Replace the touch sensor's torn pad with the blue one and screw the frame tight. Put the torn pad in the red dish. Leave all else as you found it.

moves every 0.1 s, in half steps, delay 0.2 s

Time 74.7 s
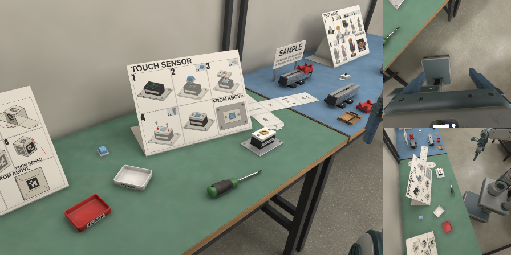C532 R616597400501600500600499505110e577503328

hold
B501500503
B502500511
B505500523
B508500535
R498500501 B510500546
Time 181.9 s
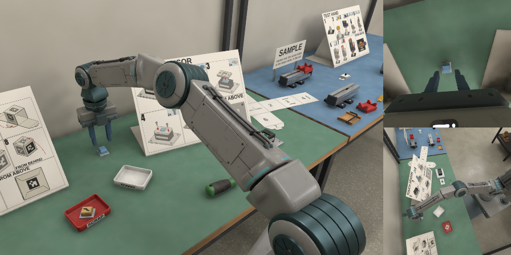C532 R427645461500600500584500554038e493568405

R499530498
R500522500
R501510502
R500504500
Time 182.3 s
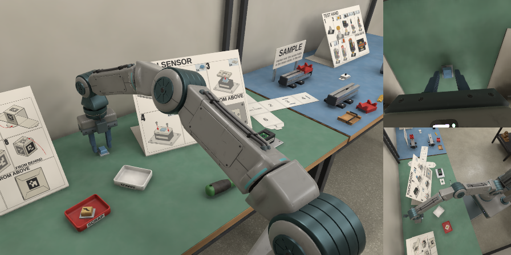C532 R426652461500600500583500555038e492571406

hold
R500500500500500500493
hold
R500500500500500500493
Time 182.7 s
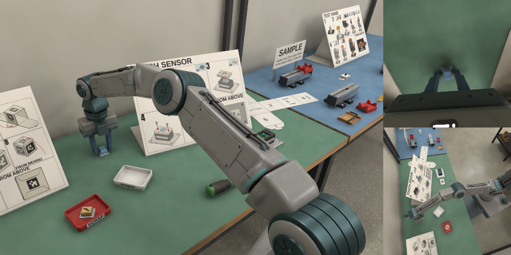C532 R427653461500600500583500555038e492572406

hold
R500500500500500500493
R500500500
R500500500500500500493
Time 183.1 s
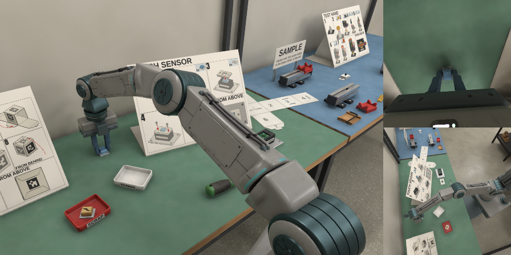C532 R426653461500600500583500555026e491572406

hold
R500500500
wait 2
R504484495500502500500
R512466485500506500500e522460501
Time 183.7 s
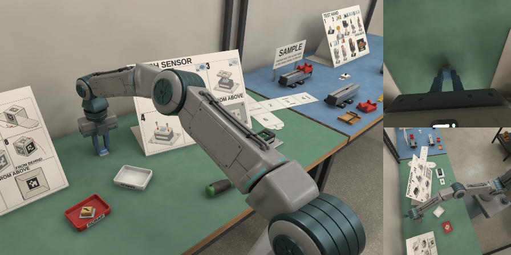C532 R426653461500600500583500555021e491572406

R531442467500514500500e541416493
R550434448500522500500
R566442428500528500500
R575462420497530499500
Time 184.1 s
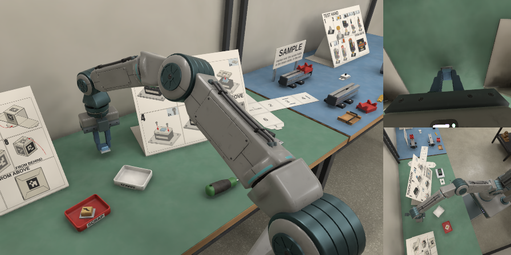C532 R430646456500600501587500549021e496563406

R586478423497530499500
R595486433499532498500
R607492459499534498500
R612496487499534498500
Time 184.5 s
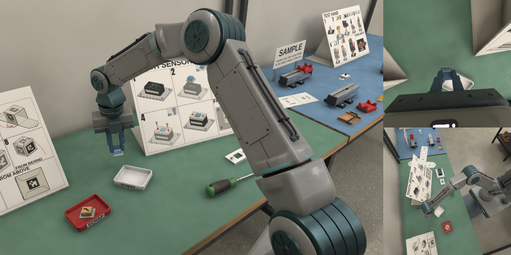C532 R446638441500600501595500530021e508539398

R616498515497534499500e562464490
R613498531498532501500e560476498
R613500541500532500500e557482500
R611500542499532498500e550486502
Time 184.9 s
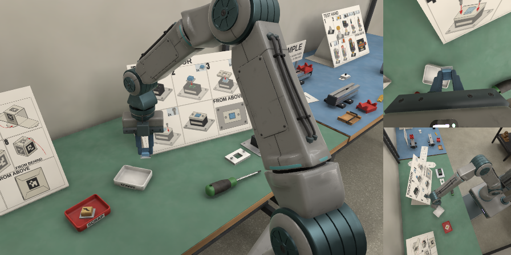C532 R469637439500600500600500506021e520527391

R609500543499532498500e546490502
R609500543500532500500e546492502
R609500543502532499500e545494505
R609498543502530499500e544498506
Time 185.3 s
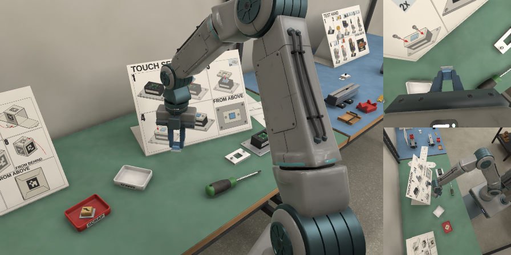C532 R492637448500600500599500484021e531524392

R610500544500530500500
R610500544500532500500
R612500543499532498500
R609500543500532500500
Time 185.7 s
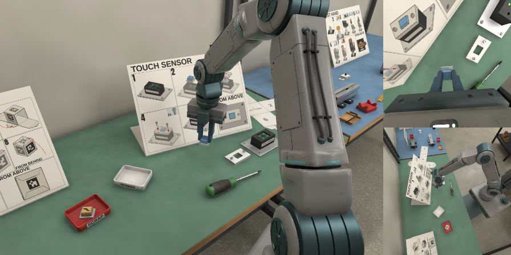C532 R514637457500600500593500462021e540523393

R609500543500530500500
R611500542500532500500
R609500543500532500500
R609500543502530499500e545520519
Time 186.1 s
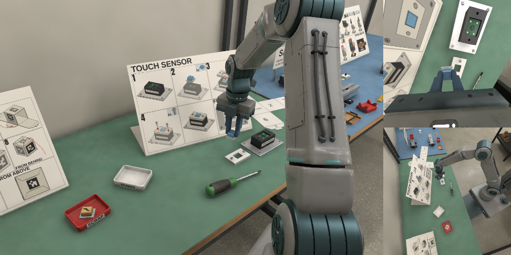C532 R537637465500600500582500443021e548525395

R599502537502528499500
R584506532502524499500
R552510522500518500500
R525514510500512500500
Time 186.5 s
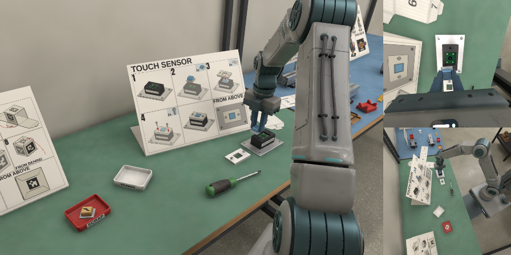C532 R558638473500600500568500427021e557529399

R508512502
hold
hold
R498498501
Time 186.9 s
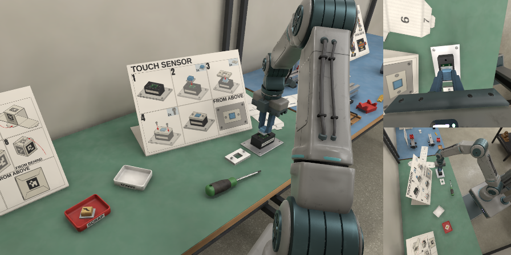C532 R564640475500600500563500422021e559532402

hold
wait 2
R500502500502500499500
R500504500506500499500
R501506502513500499500
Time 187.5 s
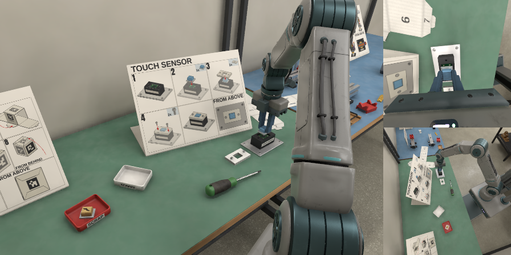C532 R564640476500600500563500422021e559532402

R501508502518500498500
R501510502513500499500
R498510501509500499500
R498508501504500500500
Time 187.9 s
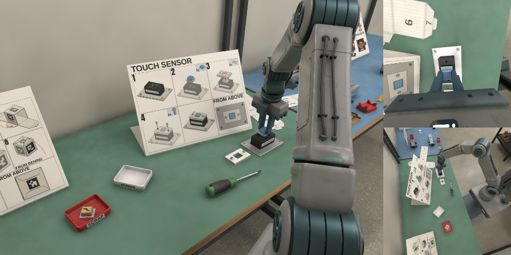C532 R564641476501600509563507422021e559530400

R499506498
R501504497
R500504496
R501502497497500499500
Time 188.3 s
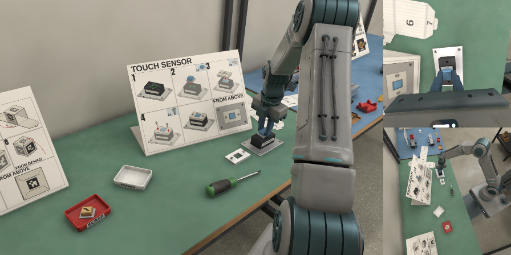C532 R563643476501599512563509423021e559530400

R499500498494500501500
R499502498489500502500
R499502498485500502500
R497502499485500502500
